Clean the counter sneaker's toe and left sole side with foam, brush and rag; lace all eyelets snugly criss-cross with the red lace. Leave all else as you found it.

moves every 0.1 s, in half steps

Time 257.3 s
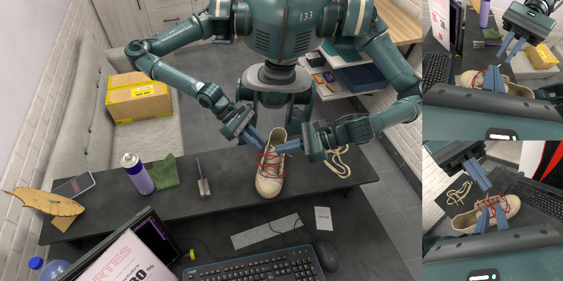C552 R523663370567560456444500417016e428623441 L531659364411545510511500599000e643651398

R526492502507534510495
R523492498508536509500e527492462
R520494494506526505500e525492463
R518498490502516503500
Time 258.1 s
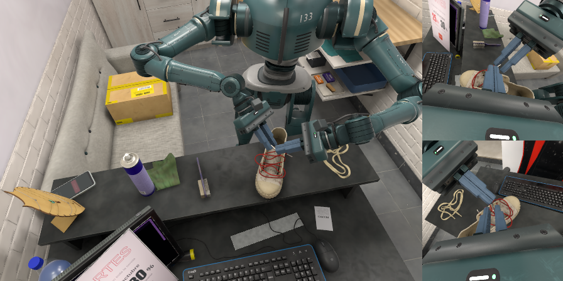C552 R530662367549566444425500434011e435621430 L531659364411545510511500599000e643652398

hold
R500500500
hold
hold
L499500498
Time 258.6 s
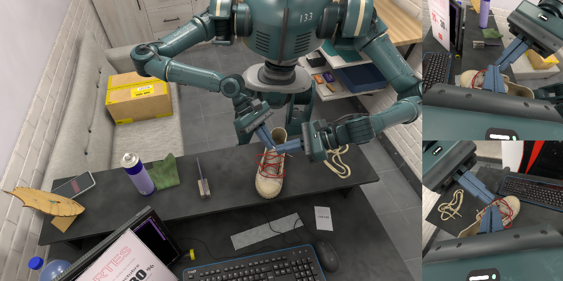C552 R530662367549567444425500434002e435621430 L532659364411545510511500599000e643652398

hold
hold
R500500500501484502500 L499500498500504500500
R499500498501470502500 L499500498500510500500
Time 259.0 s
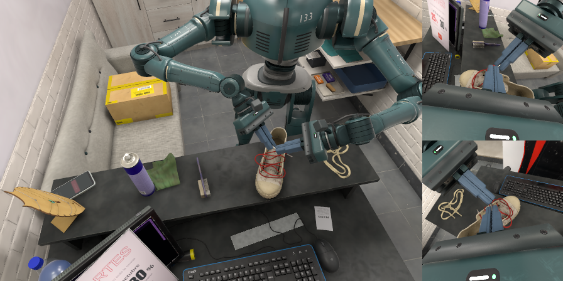C552 R530662367550567445425500433002e435620430 L532660364412546510511500599000e642652398

R497500495500464500500 L497500499498516501500
R497500495499462498500 L497500499498518501500
R497500495499460498500 L498500501500518500500
R497500495498460501500 L498500501500518500500
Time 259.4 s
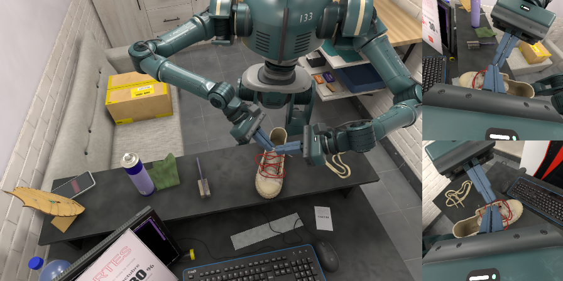C552 R529662366564567462449500414002e434619432 L531659364414545522524500597000e638652396

R498500494498460501500 L500500500501516502500
R498502494500462500500 L500500500501514502522
R499500498500476500500 L500500500500508500500
R500500500
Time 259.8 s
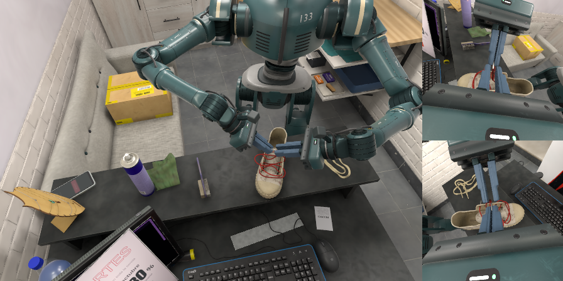C552 R529662365571567479471500404002e436624429 L531660364416545530534500594012e635652394

hold
hold
hold
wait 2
L500498500
